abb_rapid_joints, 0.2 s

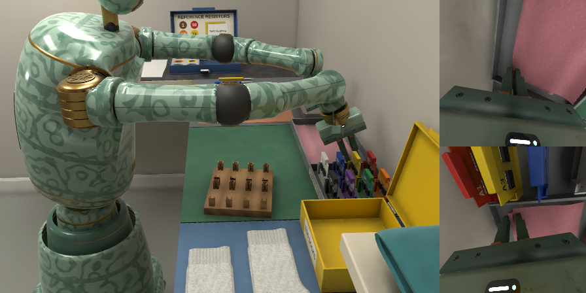R joints 109 13 -100 53 -121 77 -68, 759 -117 25, 40 1 -92, -92 -1 -40, 14. L joints 101 10 -83 53 90 -88 -20, 756 98 26, 41 1 -91, -91 0 -41, 5. Torso joints 168. Base. Camera 412 -1151 595, 0 89 -46, 100 -1 -2
T_ROB_R: MoveAbsJ [108.8,12.7,-99.8,53.3,-120.6,76.8,-68.1], vmax, fine, tool0;
T_ROB_R: g_MoveTo 14.1;
T_ROB_L: MoveAbsJ [101.3,10.0,-82.9,52.5,90.4,-87.9,-19.9], vmax, fine, tool0;
T_ROB_L: g_MoveTo 4.9;
Set_torso [167.6];
Set_base [0.0,0.0,0.0];

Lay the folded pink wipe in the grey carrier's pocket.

T_ROB_R: MoveAbsJ [108.3,11.2,-99.6,49.8,-119.7,76.6,-70.2], vmax, fine, tool0;
T_ROB_R: g_MoveTo 22.2;
T_ROB_L: MoveAbsJ [101.3,8.8,-82.6,49.6,90.1,-87.0,-21.9], vmax, fine, tool0;
T_ROB_L: g_MoveTo 20.0;
